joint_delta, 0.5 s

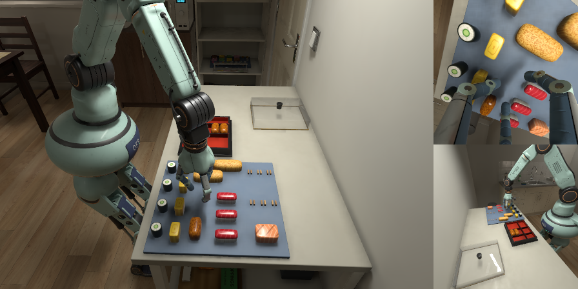R joints 40 30 107 7 39 -44, 354 -309 73, 0 1 -100, 100 -2 0, 56, tips 0 -19 147, 39 22 147, -39 22 147. Torso joints 291. Base. Camera 424 -834 641, -2 79 -62, 100 3 0

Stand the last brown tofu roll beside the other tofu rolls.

R577571373496559431499t500500500i500500500m500500500 B500500500
